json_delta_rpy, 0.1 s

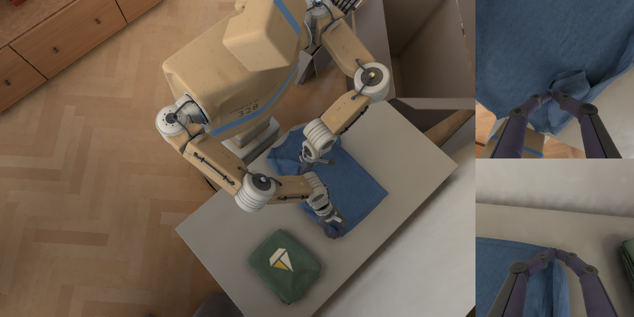R 601 -57 763, 69 6 -72, 8 -100 0, 0, tips 0 -8 147, 0 8 148. L 337 15 779, 0 0 -100, 55 -83 0, 0, tips 0 5 147, 0 -11 148. Base. Camera 419 -358 1941, -22 17 -96, 65 76 -2

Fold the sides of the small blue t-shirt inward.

{}
